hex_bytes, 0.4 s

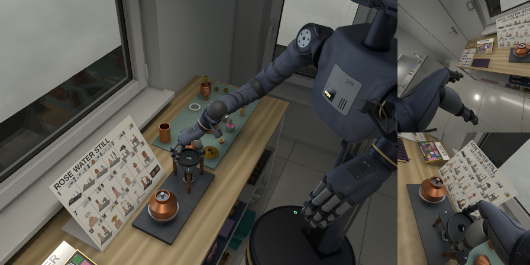R -25 912 887, -1 100 -6, -98 -2 -17, 86, tips 15 -4 125, 23 96 127, 6 98 126, -10 43 56, -22 42 51. L 280 557 410, 0 100 0, 94 0 33, 96, tips 15 12 123, 21 -106 124, 4 -106 125, -13 -107 122, -28 -104 102. Base. Camera 1077, 1 66 75, 100 -2 0

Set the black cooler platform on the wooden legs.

8008008008008008001697F97E17F97FE8267F3800825800800800800800800800800800800800800800000800800800800800800800800800800800800800800800800800800
